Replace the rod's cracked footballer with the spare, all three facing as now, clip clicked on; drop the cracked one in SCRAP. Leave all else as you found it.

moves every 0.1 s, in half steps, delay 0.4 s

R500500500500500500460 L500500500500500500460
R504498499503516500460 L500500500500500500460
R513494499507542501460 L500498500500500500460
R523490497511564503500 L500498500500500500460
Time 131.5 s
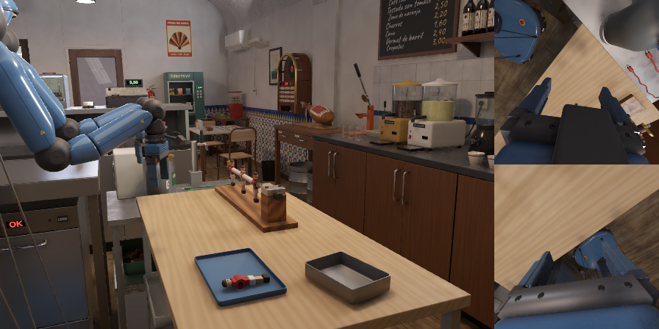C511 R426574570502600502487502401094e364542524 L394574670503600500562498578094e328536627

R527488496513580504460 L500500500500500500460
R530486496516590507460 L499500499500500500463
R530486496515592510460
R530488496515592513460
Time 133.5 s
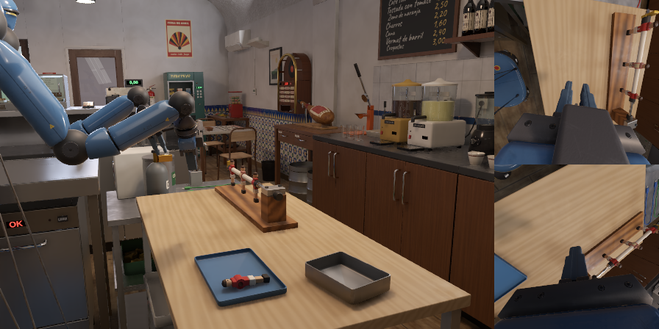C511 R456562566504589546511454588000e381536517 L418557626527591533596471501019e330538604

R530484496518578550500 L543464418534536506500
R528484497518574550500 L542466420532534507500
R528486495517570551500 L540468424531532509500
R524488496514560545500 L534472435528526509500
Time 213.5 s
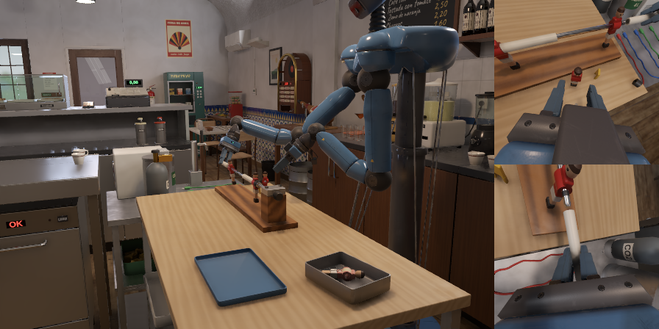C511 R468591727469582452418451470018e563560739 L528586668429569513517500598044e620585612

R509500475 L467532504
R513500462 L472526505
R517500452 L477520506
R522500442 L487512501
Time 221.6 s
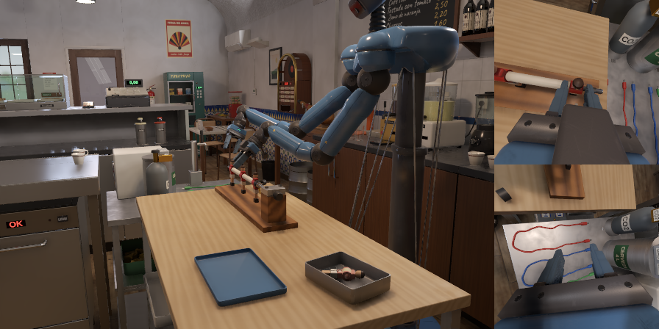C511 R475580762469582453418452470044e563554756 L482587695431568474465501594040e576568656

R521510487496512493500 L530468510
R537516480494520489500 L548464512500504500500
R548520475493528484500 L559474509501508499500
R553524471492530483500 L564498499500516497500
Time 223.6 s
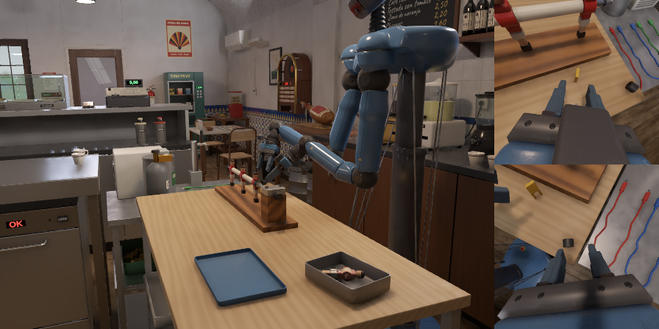C511 R519602738468587462420497560044e606583733 L520601689428569513518500598040e610585622

R500500500
hold
hold
hold
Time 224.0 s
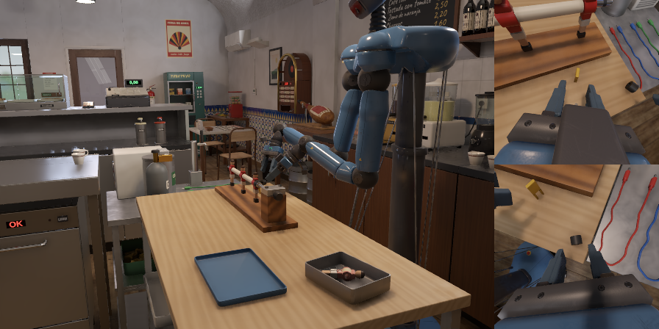C511 R521604737469587463424500564044e608583732 L520601689428569513517500598040e610585622

hold
R493518493
R489536486
R487542482
R486538483
R489534486
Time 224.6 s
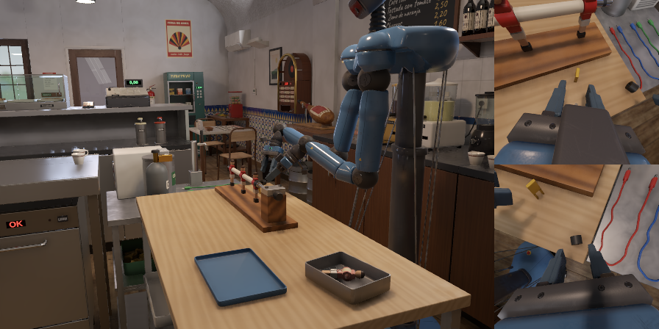C511 R521604736468587463423500564044e609583731 L520601689428569513517500598040e610585622

R492528489
R496516493
hold
hold
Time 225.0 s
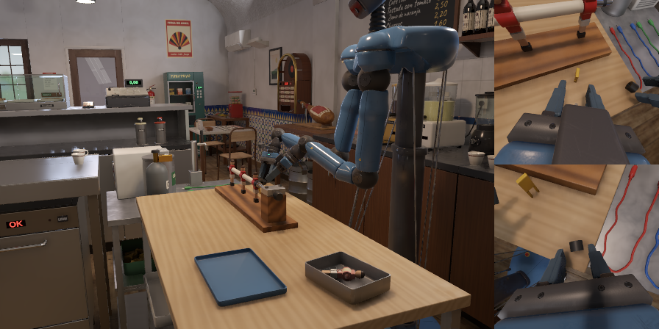C511 R518613733469587463423500564044e610584730 L520601689428569513517500598040e610585622

R500498500
R500498500500500500460
R500498500500500500460
R500500500500500500460
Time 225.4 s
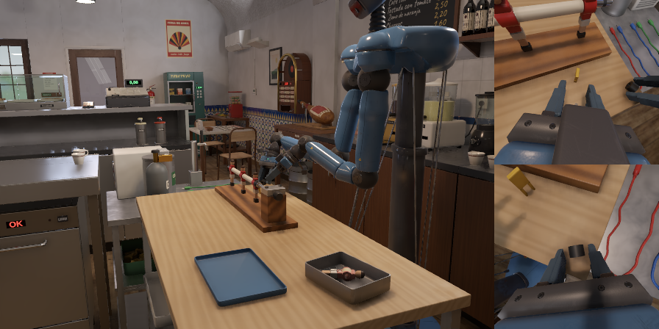C511 R517616731469587463423500564044e610584730 L520601689428569513517500598040e610585622

R500500500
hold
R500498500500500500465
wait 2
R500496500
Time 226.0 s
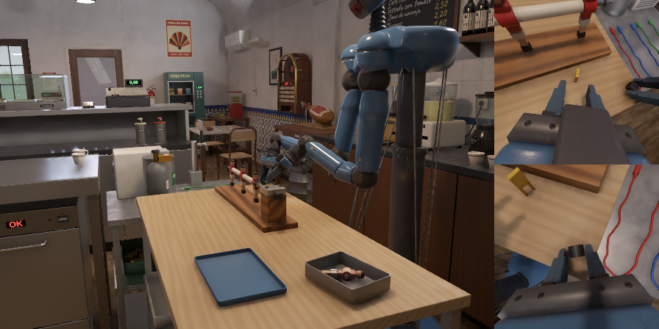C511 R517616731469587463423500564025e610584730 L520601689428569513517500598040e610585622

R496476499
R489456497500498500500
R477456494501486501500
R468466490503474506500
R458474488503468509500
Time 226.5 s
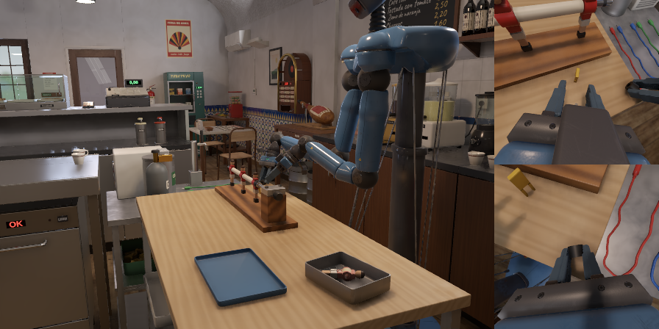C511 R517615731469587463423500564025e609584730 L520601689428569513517500598040e610585622

R451478487504466510500
R448478484504464510500
R448478484504464510500
R448478484501466510500
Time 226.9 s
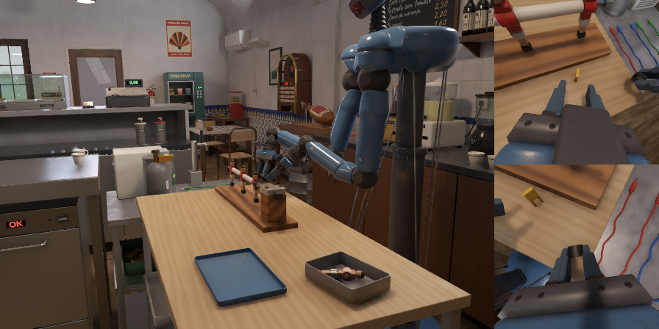C511 R511606730471587460415497553025e599581733 L520601689428569513517500598040e610585622

R446478486500466511500
R448478487501466513500
R449478486501466513500
R448478484501466513500
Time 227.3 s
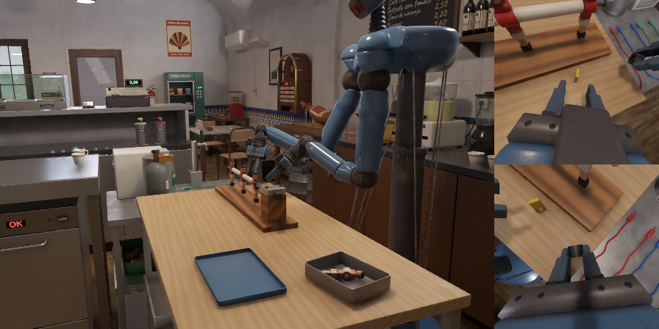C511 R500602726477586455405489528025e585576735 L520601689428569513517500598040e610585622

R446478486501466513500
R448478487500466514500
R449478486500468514500
R458480483499470513500
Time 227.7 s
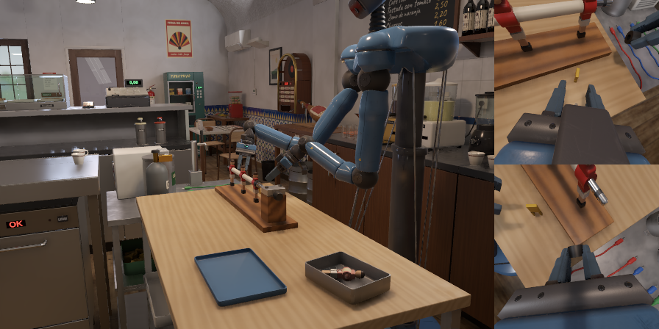C511 R488597723482585450402480502025e572568736 L520601689428569513517500598040e610585622

R470484479499474510500
R485490473499484507500
R496492467
R503496477
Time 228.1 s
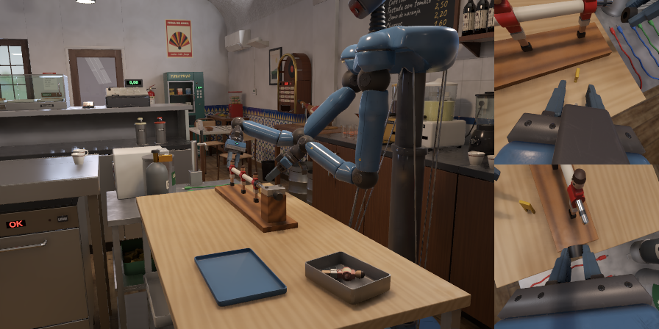C511 R476593720487583446407470477025e560558737 L520601689428569513517500598040e610585622

hold
hold
hold
hold
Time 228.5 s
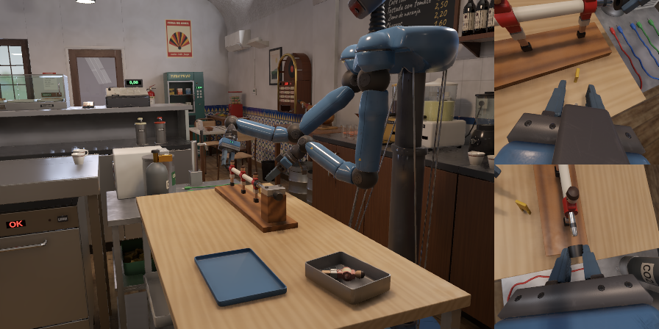C511 R473591714489582444412466468025e558556735 L520601689428569513517500598040e610585622

hold
R500498500501500501500
hold
hold
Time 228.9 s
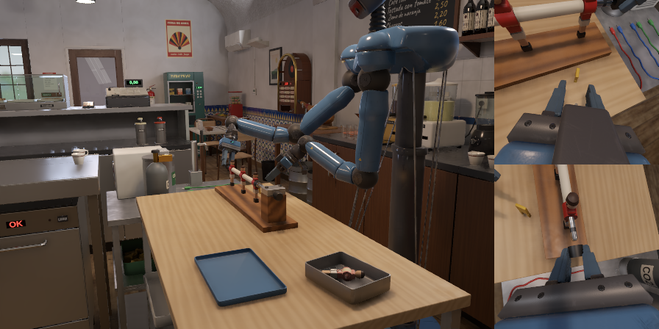C511 R474591714489582444412466468025e558556735 L520601689428569513517500598040e610585622

hold
hold
R503500494499500499500 L486514503
R504500487 L472528505
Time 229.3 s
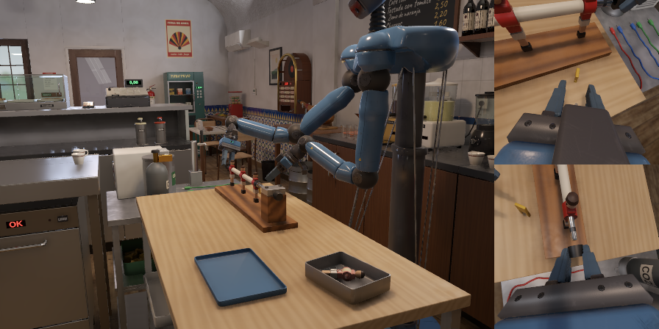C511 R474590714488582444412466468025e558556735 L520601689428569513517500598040e610585622

R506500483 L466530505
R507500479 L467530507
R510500476 L472526505
R510498473 L479522504
R512498472 L487512501
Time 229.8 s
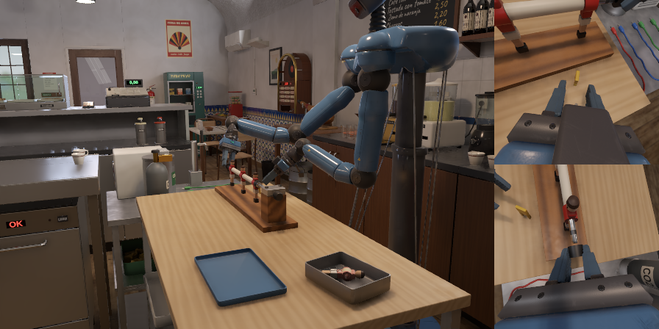C511 R474591711489582444412466468025e559557734 L515606690428569512517500598040e608585624

R513498470
R512500472
R509500475
R506500486
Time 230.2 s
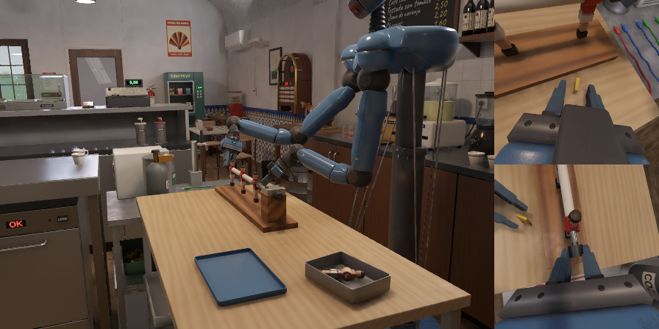C511 R476591706489582444412466468025e561559731 L510611691428569512517500598040e606584626

R501498496
hold
hold
R500500500500500500525 L500500500500500500460
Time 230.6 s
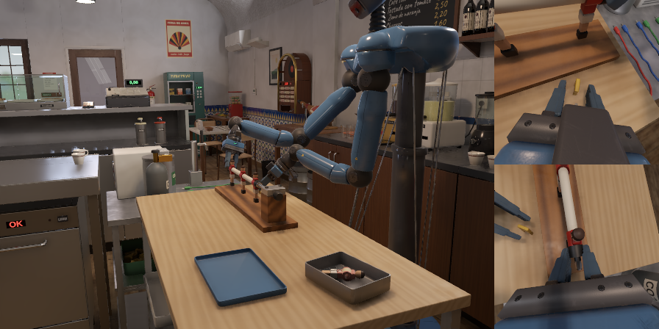C511 R478591700489582444412466468025e563561729 L510611691428569513517500598040e606584626

hold
hold
hold
hold
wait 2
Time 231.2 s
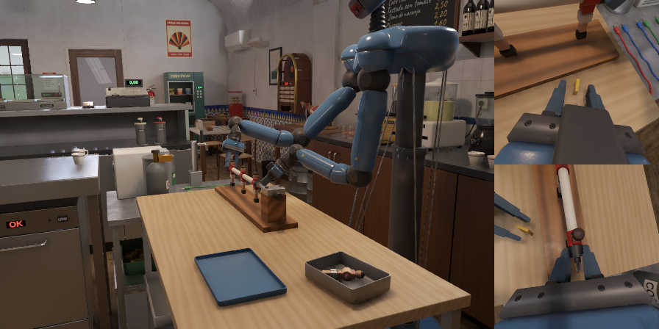C511 R478591700489582444412466468025e562561729 L510611691428569513517500598037e606584626

hold
R503496503
R504476516
R505458531 L503496500
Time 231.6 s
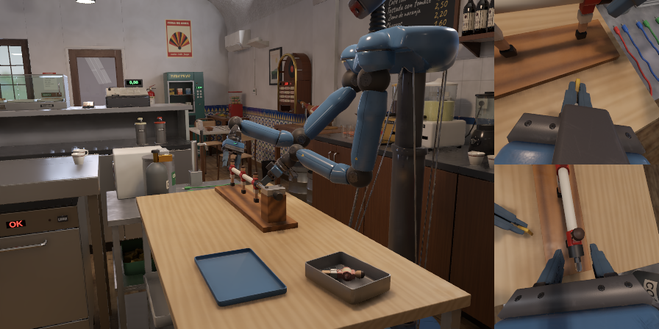C511 R478591700489582444412466468050e562561729 L510611691428569513517500598007e606584626

R504450550 L501478501
R501456566 L497458506
R494474585 L487442515501492499500
R487492600 L480438525500486497500
R484502606 L470432535499480499500
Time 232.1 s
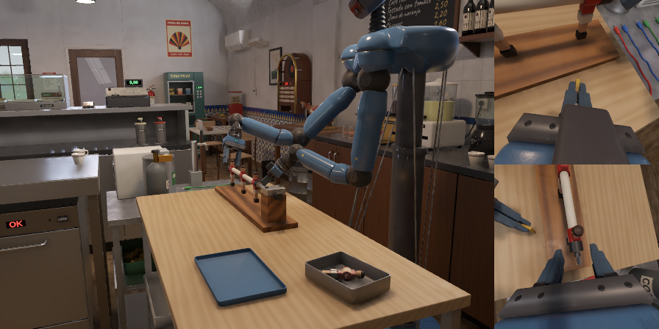C511 R479584705489582444412466468050e561560732 L510610691428569513517500598007e606584626

R482504605 L464430544499476499500
R484502600 L463428548500476497500
R485502593500500500500 L460430545500474497500
R488502573 L450438535500472500500
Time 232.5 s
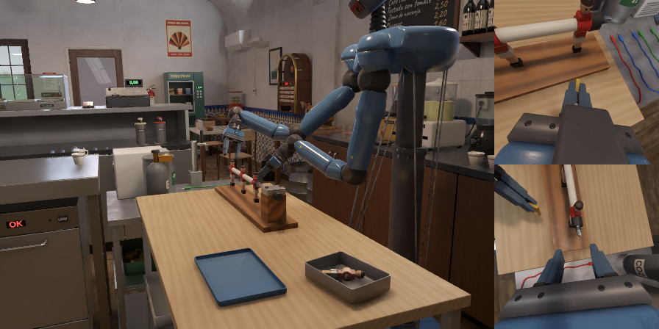C511 R477580725489582444412466468050e558554742 L507597695428569508510500599007e598582636

R493500552 L439448524500472503500
R496500527 L431466507500472503500
L429484491500474503500
L442498484500480503500
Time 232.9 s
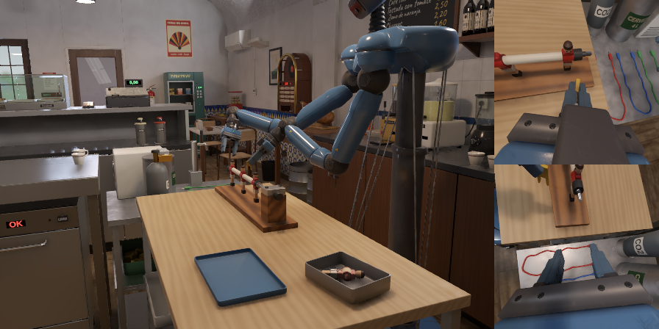C511 R474581747489582443412466468050e553544753 L498582705429570493490500600007e584572655

L459504484501486501500
L479504490500494500500
hold
hold
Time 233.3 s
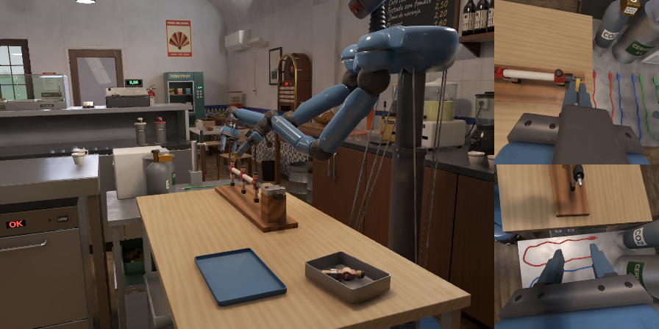C511 R473581752489582443412466468050e553542755 L483576706431569478470500595007e573562663

hold
hold
hold
hold
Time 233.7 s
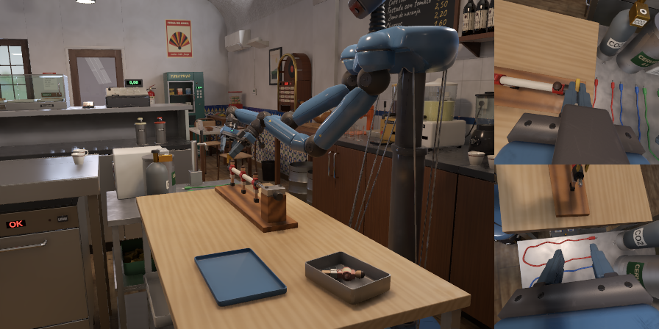C511 R473581752489582444412466468050e553542755 L479577704432569475466500594007e571560663

L500512500
L500526500501500501500
L500532500
L500530500
L501526499
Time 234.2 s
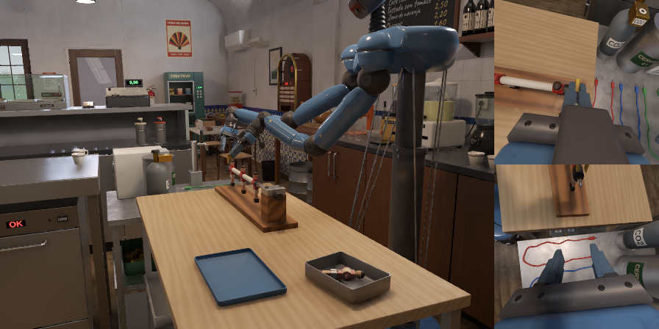C511 R473581752489582444412466468050e553542755 L479578704432569475466500594007e571561663

L503524500
L503522500
L503524500
L503526500
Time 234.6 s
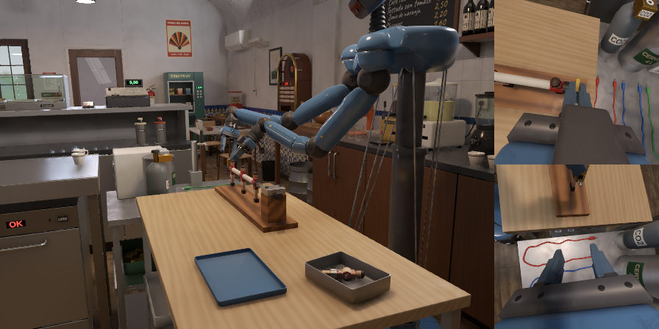C511 R473581752489582444412466468050e553542755 L478584704431568475466499594007e572562662

L503524500499500496500
L503518500
L504510501
L504502501
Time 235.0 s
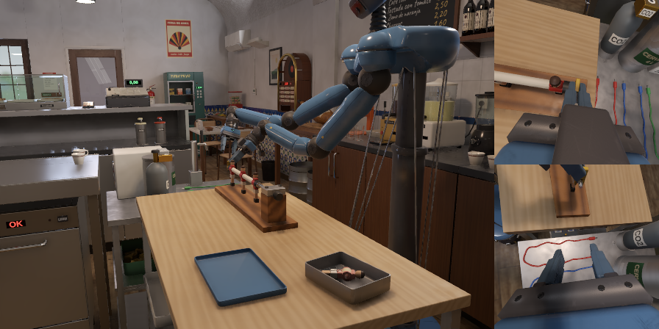C511 R473580751489582444412466468050e553542755 L478585704430567475466499594007e573562662

L504496501
L504494501
hold
hold
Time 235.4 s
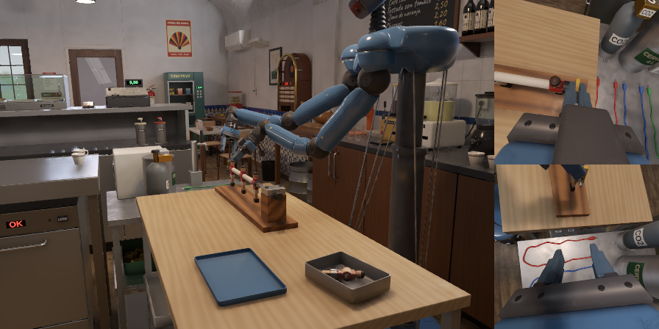C511 R473581751489582444412466468050e553542755 L478585704431568475466500594007e573563662

R503498500 L504494501501500499512
hold
hold
hold
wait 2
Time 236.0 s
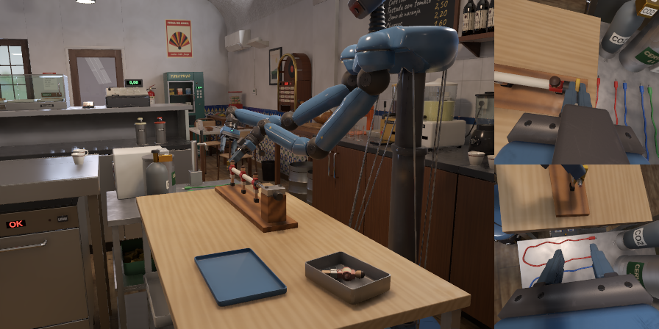C511 R473581752489582444412466468050e553542755 L478585704431568475466500594007e572562662

L507490501
L523476509
L535460513
L537446512
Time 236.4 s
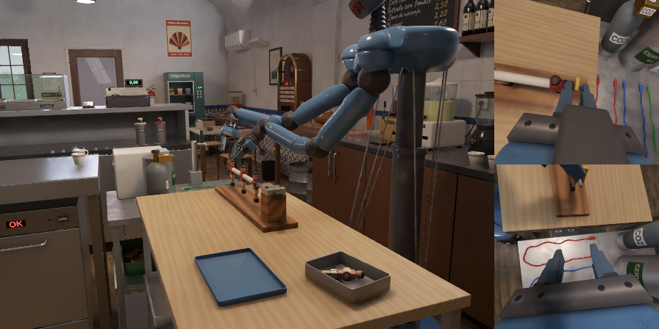C511 R473581752489582444412466468050e553542755 L479585704431568475466500594019e572562662

L521434507
L494422497
L477420491
L469424488
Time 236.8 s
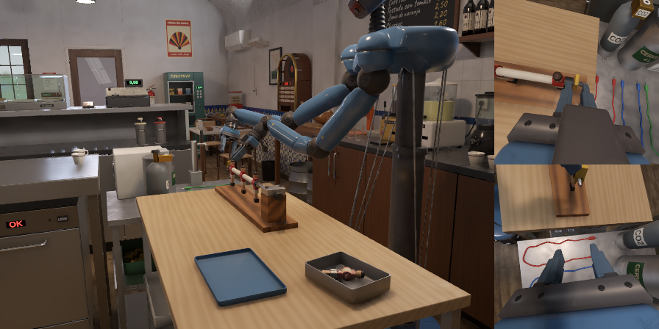C511 R473581752489582444412466468050e553542755 L484578706431569475466499594019e575563664

L473436490
L482452493
L489470494
L496486499
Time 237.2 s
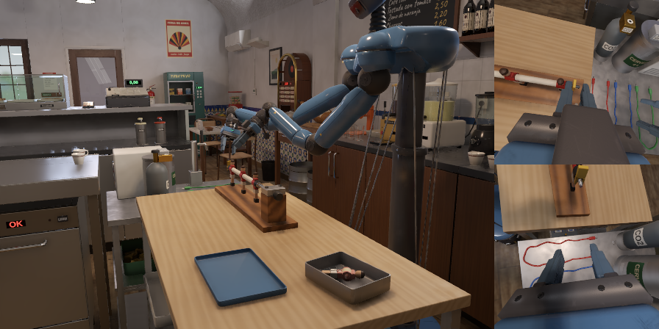C511 R473581752489582444412466468050e553542755 L483561705432569475466500594019e569556667

hold
L500500500
hold
hold
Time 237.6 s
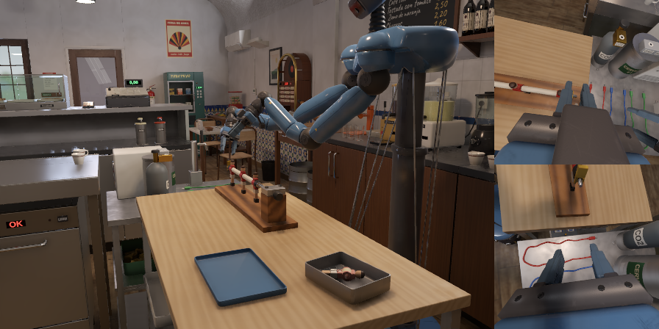C511 R473581752489582444412466468050e553542755 L479552704432569475466500594019e566553669

hold
hold
hold
hold
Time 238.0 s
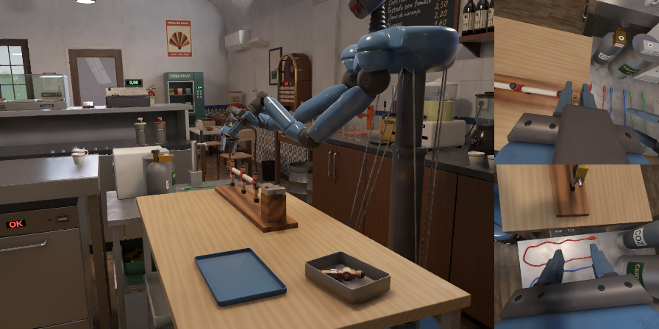C511 R473581752489582444412466468050e553542755 L479552704432569475466500594019e566553669

hold
hold
hold
hold
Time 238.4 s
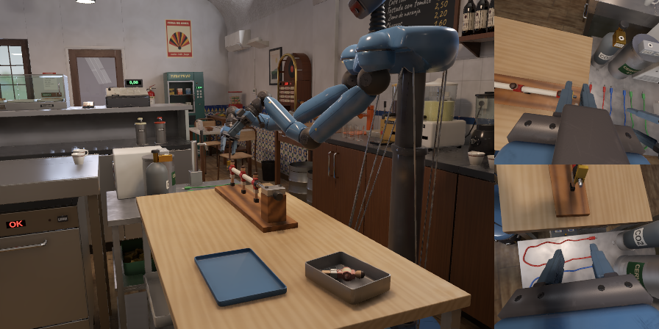C511 R473581752489582444412466468050e553542755 L479552704432569475466500594019e566553669

done
